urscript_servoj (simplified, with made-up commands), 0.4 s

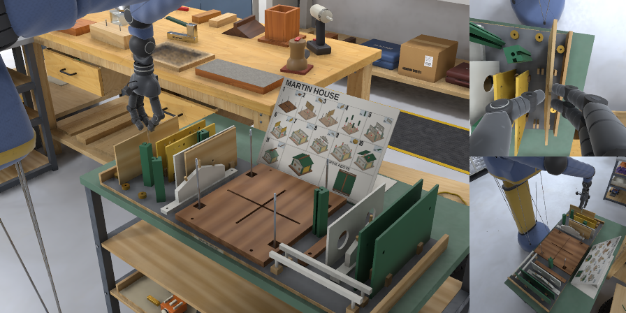R joints 93 2 -118 96 -59 0 86, 653 174 177, -1 6 -100, -13 99 6, 11, tips 0 -17 175, 15 16 177, -15 16 177. Torso joints 881. Base. Camera -246 -1243 968, 58 65 -49, 73 -68 -3
servoj([1.6209, 0.0381, -2.0586, 1.6741, -1.0248, 0.0086, 1.4963])
rq_move(237)
set_thumb([0.000, -0.017, 0.175])
set_index([0.015, 0.016, 0.177])
set_middle([-0.015, 0.016, 0.177])
set_torso([0.881])
set_base([0.000, 0.000, 0.0000])

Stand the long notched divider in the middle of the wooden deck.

servoj([1.6125, 0.0323, -2.0613, 1.6636, -1.0220, 0.0043, 1.4924])
rq_move(225)
set_thumb([0.000, -0.021, 0.177])
set_index([0.015, 0.020, 0.179])
set_middle([-0.015, 0.020, 0.179])
set_base([0.000, 0.000, -0.0005])
